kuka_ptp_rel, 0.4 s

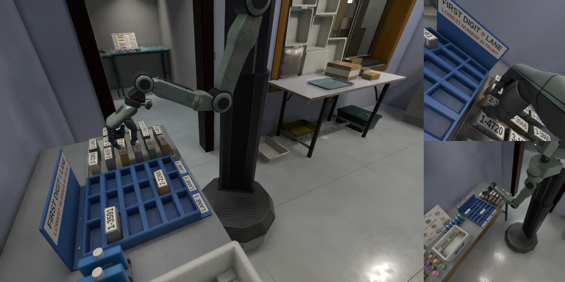R joints 59 14 104 2 -82 -3, 400 -474 131, -1 2 -100, 57 -82 -2, 21, tips 19 28 148, 20 84 150, 8 52 89, -13 49 79. Torso joints 730. Base. Camera 1047 -25 587, -84 -12 -54, -13 99 -1

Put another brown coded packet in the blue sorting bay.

PTP_REL {A1 4.55, A2 1.42, A3 -5.06, A4 3.08, A5 3.72, A6 -4.63}
